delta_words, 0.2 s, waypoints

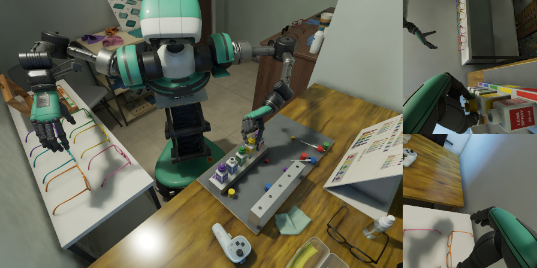R -443 429 458, 0 100 0, 22 0 -98, 96, tips 15 -12 123, 21 106 124, 4 106 125, -13 107 122, -28 104 102. L 161 574 534, -10 68 -73, 99 10 -4, 12, tips 14 -28 124, 15 -64 125, 7 -45 62, -10 -42 56, -22 -42 51. Base. Camera 706, -4 70 71, 100 5 0

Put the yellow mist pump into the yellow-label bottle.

R near 1 L down 3 away 1 tipaway 0 close 12t503487497i502513496m500500500r500499499l501501500 B500500500
